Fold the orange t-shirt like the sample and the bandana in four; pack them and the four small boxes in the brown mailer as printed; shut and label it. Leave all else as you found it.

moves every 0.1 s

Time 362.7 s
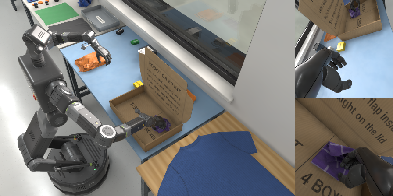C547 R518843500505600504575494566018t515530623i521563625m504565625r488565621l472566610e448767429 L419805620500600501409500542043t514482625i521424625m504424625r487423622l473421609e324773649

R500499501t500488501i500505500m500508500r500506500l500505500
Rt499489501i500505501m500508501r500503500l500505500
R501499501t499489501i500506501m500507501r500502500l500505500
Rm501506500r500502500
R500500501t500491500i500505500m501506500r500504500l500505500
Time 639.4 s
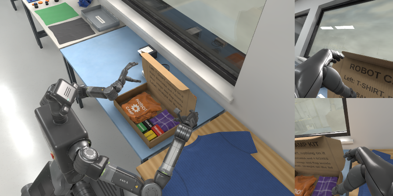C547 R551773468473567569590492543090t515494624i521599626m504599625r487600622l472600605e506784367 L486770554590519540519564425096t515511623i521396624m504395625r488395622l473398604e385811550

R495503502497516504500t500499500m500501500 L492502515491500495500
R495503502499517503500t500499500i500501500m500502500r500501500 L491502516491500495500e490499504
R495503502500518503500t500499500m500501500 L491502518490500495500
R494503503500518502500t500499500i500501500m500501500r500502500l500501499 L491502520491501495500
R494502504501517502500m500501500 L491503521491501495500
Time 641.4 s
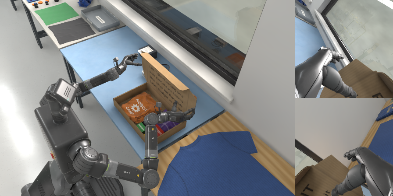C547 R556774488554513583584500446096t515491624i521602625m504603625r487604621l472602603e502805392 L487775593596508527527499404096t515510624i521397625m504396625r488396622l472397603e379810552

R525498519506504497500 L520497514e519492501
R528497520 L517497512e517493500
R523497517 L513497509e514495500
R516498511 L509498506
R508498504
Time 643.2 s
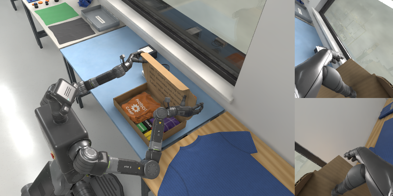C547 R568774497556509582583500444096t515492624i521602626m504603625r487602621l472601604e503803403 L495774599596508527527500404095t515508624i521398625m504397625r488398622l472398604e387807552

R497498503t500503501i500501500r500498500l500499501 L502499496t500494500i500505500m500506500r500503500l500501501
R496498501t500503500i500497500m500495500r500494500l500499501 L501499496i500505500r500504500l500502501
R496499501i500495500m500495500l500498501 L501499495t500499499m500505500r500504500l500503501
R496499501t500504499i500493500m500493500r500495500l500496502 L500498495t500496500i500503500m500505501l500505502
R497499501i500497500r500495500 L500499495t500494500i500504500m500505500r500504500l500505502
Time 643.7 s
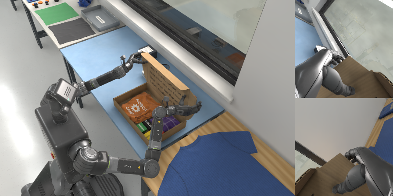C547 R567774499556509582583500444081t515498625i521595626m504595625r487595621l472597606e502803405 L496774597596508527527500404080t515500624i521405626m504405626r488405622l473407608e388807552

R497499501t500503500i500496500m500495500r500494500l500497501 L500499496i500504500m500505500r500504500l500503501
R497499501t500505500i500496500m500495500l500496502 L500498496t500496500i500504500m500504500r500504500
R497498501t500505500m500495500r500497500l500498501 L500498496500499500500t500497500i500504500m500505500r500504500l499500500
R496498500500505500500i500497500m500496500l500496502e500498507 L499498496500495500500i500504500r500504500
R496498499500510500500t500504500i500496500m500497500r500498500l501496501 L499498496500491500500t500496500i500501500m500501500r500504500l499499500
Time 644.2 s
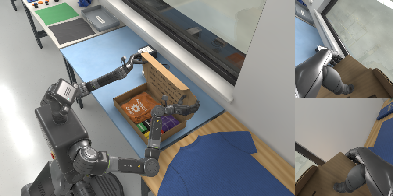C547 R566774499560509580580500440070t515504624i521590626m504588625r487589621l472592608e502803407 L496774595594509532532500405068t515494624i521411626m504412625r488411622l473412610e390808550

R495499499500511500500m500498500 L498498496500489500500t500490500i500503500m500502500
R495499499500510500500t500508500m500498500r500496500l500496500 L498499495500489500500t500488500i500505500m500503500r500501500l500500499
R495499499500510500500t501522499i500491500m500495499r500497500l500497501 L498499494500489500500t501484499i500508500m500505500
R494498500500511500500t502533496i500485500m500492499r500495500l500496501 L498499495500489500500t501491499i500505500l500504500e515499493
R494499500500511500500t502527496m500494499 L498499494500489500500i500507500m500505500l499506500
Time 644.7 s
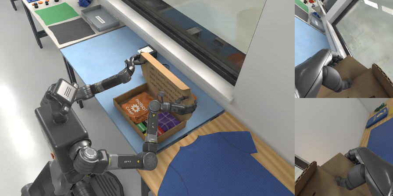C547 R564774498574509567567500426040t515527623i521583626m504581625r487585622l473587609e500803415 L495774594586509550550500413049t516480624i521414626m504416625r488411622l473415609e398809546

R494499501500511500500t502517496i500484498m500490499l500499500 L499499493500490500500i500506500l499507500
R493499501500509500500t500505499i500487499m500491500 L499499492500492500500t500502501i500505500r500500499
R492498502500505500500t500498500i500491499m500494500 L500499491500495500500t500503501i500504500l500502500
R490498502t500494502i500494500r500499500 L500499489500499500500t499504501m500502500
R489499503500498500500t500491502i500496500m500500501 L500499488500502500500t499505500i500503500r500501500
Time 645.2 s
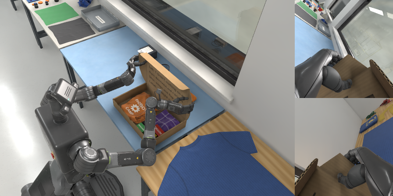C547 R562774498581509559559500419033t516529623i521580625m504574625r487583621l473587609e498803421 L493774592581509558558500419053t515482625i521412625m504416626r488409621l472421609e402810543

R488499504500496499500t499484502i500499500m500506501r500496500l500497500 L500499487500504500500t500504500r500501501
R487498504500495499500t499482501i500503500m500512500r500501500l500501500 L500499486500505500500t500508500i500504500m500500499r500506501l501494500
R487499504500494500500i500503500m500512499l500501500e501502494 L501499486500506500500i500506500r500508500
R488499503500493500500m500506500 L501499487500507500500i500507500m500500499r500509500
Rm500499500 L501499490r500510500l499496500
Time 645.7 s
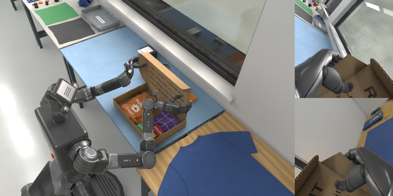C547 R556774499575509566566499425062t515510624i521588625m504587625r487587621l473588609e498805418 L492774587586509551551500414061t515490624i521413625m504415625r488412622l473416609e399812544

R496499502i499497500r500497500 Li500507501
Ri499496500 Li500506500r500508500l499497500
Rr500496500l500498500 Li500505500r500507499l500500499
Ri500495501 Ll500501500
Ri500495501r500496500
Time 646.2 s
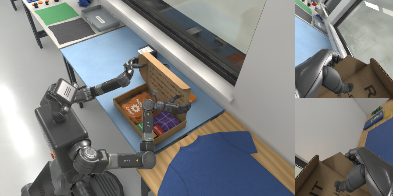C547 R556774499575509566566499425061t515509624i521587625m504584625r487586622l473587609e498805417 L493774587586509551551500414059t515491625i521417625m504416625r487417621l472413609e399812544

R498499501501499501500i500495501r500496500l500498501
Ri500494500 L501499497500501500500r500504500
hold
R492500503500495500500 L501499491500505500500i500502501
R485500505500490501500r500497500 L502499482500510500500r500503500e489502504
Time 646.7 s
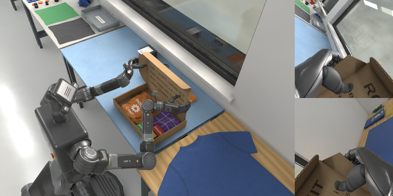C547 R554774499572509569569500428060t515509624i521584626m504584625r487585622l473587609e498805416 L493774585588509547547500412059t515491625i521417626m504416625r487416621l472413609e398812544

R483500503500488501500 L500499481500513501500i500502501
R486500499500488501500 L497500486500513501500i500501500
R488500497500488501500 L495500489499512501500m500500501
R489500497500488501500l500501500 L494500489499512501500i499502499r500503500
R489500496500488500500e504500478 L494500489500513501500
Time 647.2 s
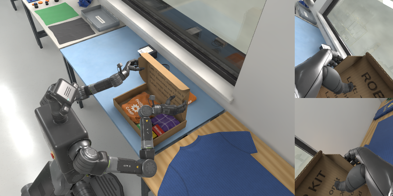C547 R548774499556511582582501443060t515509624i521584626m504585625r487584622l473586610e499808408 L491774578596511527528500404061t515491625i521415626m504414626r487416622l472413609e388813547

R488501496500488500500 L493500490500513500500m500502500
R488501496499487500500 L492500490500512500500r501502500
R487501496499487501500 L492500489500512501500e477494509
R487501496499488501500m500498500r501499500 L493501488500512501500i500504500e476492509
R487501496499488500500r500501500 L493501488500513501500i501504500r500501500
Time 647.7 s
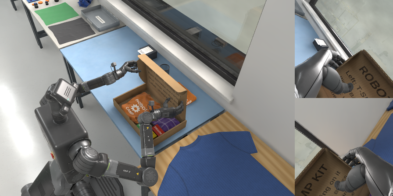C547 R542775497538512592592501461060t515509624i521585626m504585625r488582622l473587610e500808396 L487775573599512507507500400061t515491625i520414625m504414626r488418622l472413609e376811552

R487502495499488500500r500502500 L492502489500513501500m501503499r500499500
R487502495500487500500 L492502489500512501500i501505500r500498500
R487502495500487500500 L492502488500512501500r500498500
R487503495499488500500i500494499 L492502488500513501500i500506500
R489502497499491500500m501498500 L494502490500510500500m500503500r500499500
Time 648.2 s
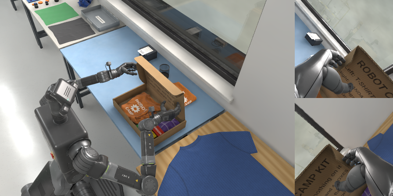C547 R535777494519514597598500480060t515509624i521585625m504584625r488584622l473587610e500807384 L482777568598514487487500401061t515491625i521414625m505416625r488416622l472413609e363807555

hold
Ri500494500 Li500506500
Rm499500500 L500499498i500505500m500499500
Lm499499500
Rm500501500 Lm499498500
R497500499500498500500m500501500 L498500497
